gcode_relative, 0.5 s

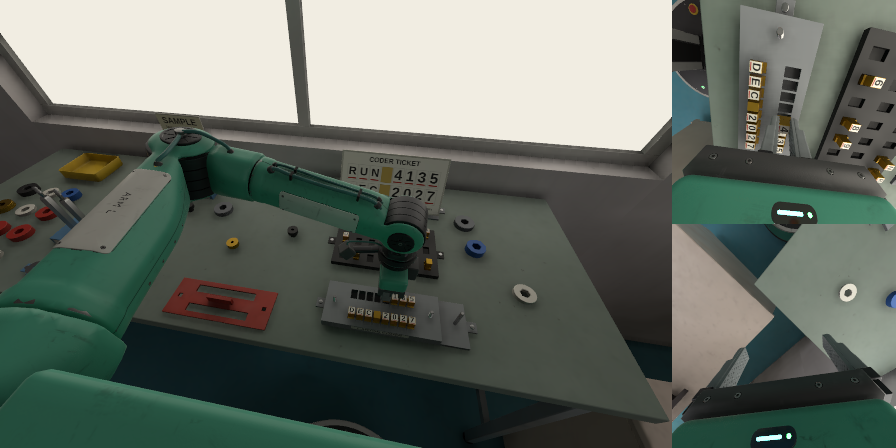R 428 -549 231, -1 -1 -100, 58 81 -1, 110. L 442 -46 57, 0 0 -100, 100 -1 0, 15. Base. Camera 134 11 570, 69 12 -72, 17 -99 0

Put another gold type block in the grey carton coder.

T2 G91 G1 X0.4 Y0.1 Z-8.8 A0.0 B0.0 C0.0 S9.1
